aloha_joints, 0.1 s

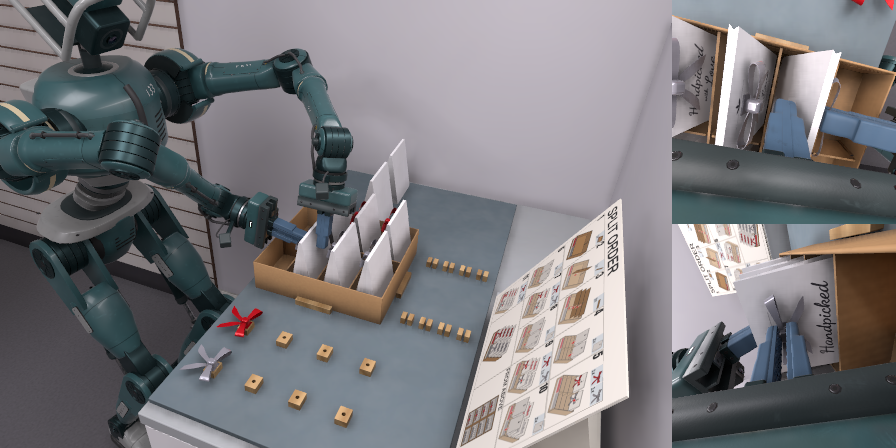R joints 105 -3 -133 107 -164 86 46, 526 39 126, 97 13 -19, -19 -3 -98, 7. L joints 104 17 -112 66 -61 67 -40, 574 49 128, 3 -26 -97, -99 -13 0, 0. Torso joints 338. Base. Camera 1053 -727 778, -42 72 -55, 86 51 1
[1.810, 0.290, -1.955, 1.156, -1.056, 1.178, -0.699, 0.00, 1.835, -0.060, -2.324, 1.872, -2.868, 1.501, 0.801, 0.07, 0.338, 0.000, 0.000, 0.000]

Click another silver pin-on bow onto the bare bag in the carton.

[1.807, 0.287, -1.953, 1.145, -1.053, 1.183, -0.705, 0.00, 1.834, -0.061, -2.323, 1.875, -2.862, 1.502, 0.800, 0.06, 0.338, 0.000, 0.000, 0.000]
